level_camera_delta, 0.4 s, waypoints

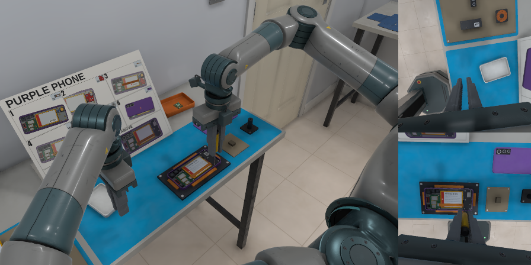R 50 616 630, 0 100 0, 81 0 59, 14. L -185 606 422, 0 100 0, -69 0 73, 13. Base. Camera 1545, 0 66 75, 100 0 0

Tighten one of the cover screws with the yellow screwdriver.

R499503500500393500486 L500500500 B500500500
